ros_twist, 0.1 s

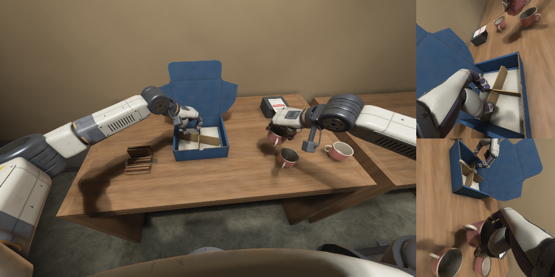R 490 -317 952, 26 -25 -93, 70 72 0, 48, tips 14 5 126, 16 91 128, 6 45 63, -11 43 56, -22 42 51. L 588 16 899, 1 -2 -100, -52 86 -2, 32, tips 15 -23 124, 24 -70 125, 6 -71 125, -10 -40 66, -22 -39 60. Base. Camera 127 -8 1377, 65 -7 -76, -10 -99 0

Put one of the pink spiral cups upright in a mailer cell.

right_twist: {linear: {x: 0.000, y: 0.000, z: 0.000}, angular: {x: 0.00, y: 0.00, z: 0.00}}
right_gripper: {position: 0.033}
right_thumb: {thumb_x: 0.000, thumb_y: 0.000, thumb_z: 0.000}
right_index: {index_x: 0.000, index_y: 0.000, index_z: 0.000}
right_middle: {middle_x: 0.000, middle_y: 0.000, middle_z: 0.000}
right_ring: {ring_x: 0.000, ring_y: 0.000, ring_z: 0.000}
right_little: {little_x: 0.000, little_y: 0.000, little_z: 0.000}
left_twist: {linear: {x: -0.014, y: -0.103, z: -0.010}, angular: {x: -0.04, y: -0.07, z: 0.59}}
left_gripper: {position: 0.032}
left_thumb: {thumb_x: 0.000, thumb_y: 0.000, thumb_z: 0.000}
left_index: {index_x: 0.000, index_y: 0.000, index_z: 0.000}
left_middle: {middle_x: 0.000, middle_y: 0.000, middle_z: 0.000}
left_ring: {ring_x: 0.000, ring_y: 0.000, ring_z: 0.000}
left_little: {little_x: 0.000, little_y: 0.000, little_z: 0.000}
cmd_vel: {linear: {x: 0.000, y: 0.000}, angular: {z: 0.00}}
